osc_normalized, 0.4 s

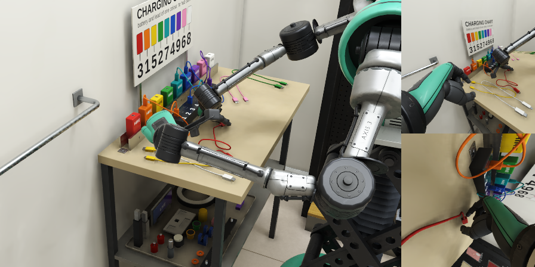R 473 -86 17, -45 -64 -63, 88 -43 -20, 15, tips 15 25 125, 15 68 126, 6 44 74, -10 40 66, -21 39 60. L 456 299 162, 5 -62 -78, -78 46 -42, 14, tips 15 -26 125, 15 -67 126, 7 -44 74, -10 -40 66, -21 -39 60. Base. Camera 17 1188 744, 33 -80 -50, -91 -40 4

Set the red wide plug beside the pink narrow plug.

[0.000, -0.001, -0.012, 0.000, 0.000, 0.000, 0.81, -0.001, 0.044, -0.006, 0.004, -0.031, -0.002, 0.000, 0.000, 0.000, 0.000, 0.000, 0.000, 0.000, 0.000, 0.000, 0.000, 0.000, 0.000, 0.000, 0.000, 0.000, 0.70, 0.000, 0.000, 0.000, 0.000, 0.000, 0.000, 0.000, 0.000, 0.000, 0.000, 0.000, 0.000, 0.000, 0.000, 0.000, 0.000, 0.000, 0.000]
